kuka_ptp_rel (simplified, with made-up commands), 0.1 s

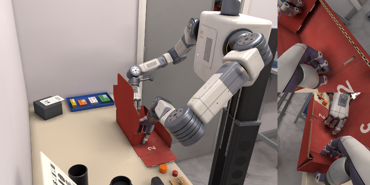R joints -3 53 -22 105 90 -61 -74, 360 -243 49, 1 12 -99, 10 99 12, 46, tips 15 23 125, 21 79 125, 4 88 125, -12 92 121, -28 92 108. L joints 53 23 -105 108 21 -60 26, 362 -9 17, 21 28 -94, -30 93 21, 0, tips 7 -37 125, 22 -48 118, 4 -49 121, -14 -104 121, -28 -104 102. Torso joints 792. Base. Camera 581 951 710, -17 -90 -41, -98 17 4

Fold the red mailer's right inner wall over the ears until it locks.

R: PTP_REL {A1 1.65, A2 -0.40, A3 -1.08, A4 -0.78, A5 -0.39, A6 -1.75, A7 -1.13}
R: GRIP(43.2)
R: SET_thumb({thumb_x 0.1, thumb_y 1.0, thumb_z 0.0})
